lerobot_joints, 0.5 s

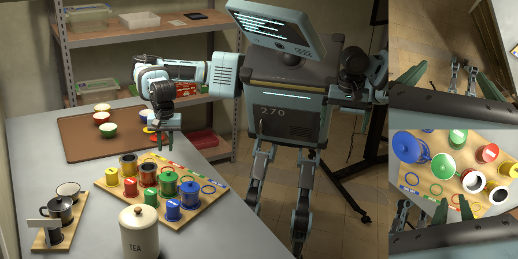R joints -40 114 81 109 99 -94 24, 478 -359 923, 0 0 -100, 32 -95 0, 25. L joints 149 48 -82 119 -60 105 -104, 391 202 1058, 0 0 -100, 0 -100 0, 110. Torso joints 326. Base. Camera 1640 152 1654, -84 -29 -46, -33 94 0
{"right_j1.pos": -40.1, "right_j2.pos": 114.0, "right_j3.pos": 81.0, "right_j4.pos": 109.0, "right_j5.pos": 98.9, "right_j6.pos": -94.5, "right_j7.pos": 23.8, "right_grip.pos": 23, "left_j1.pos": 148.9, "left_j2.pos": 48.1, "left_j3.pos": -81.7, "left_j4.pos": 118.5, "left_j5.pos": -60.2, "left_j6.pos": 105.0, "left_j7.pos": -104.2, "left_grip.pos": 100, "t1.pos": 326.4, "forward.pos": 0.0, "left.pos": 0.0, "turn_left.pos": 0.0}

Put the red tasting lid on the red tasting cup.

{"right_j1.pos": -37.2, "right_j2.pos": 91.5, "right_j3.pos": 76.8, "right_j4.pos": 126.6, "right_j5.pos": 94.7, "right_j6.pos": -95.8, "right_j7.pos": 19.3, "right_grip.pos": 26, "left_j1.pos": 148.9, "left_j2.pos": 48.1, "left_j3.pos": -81.7, "left_j4.pos": 118.5, "left_j5.pos": -60.2, "left_j6.pos": 105.1, "left_j7.pos": -104.2, "left_grip.pos": 100, "t1.pos": 326.4, "forward.pos": 0.1, "left.pos": -0.2, "turn_left.pos": 0.0}
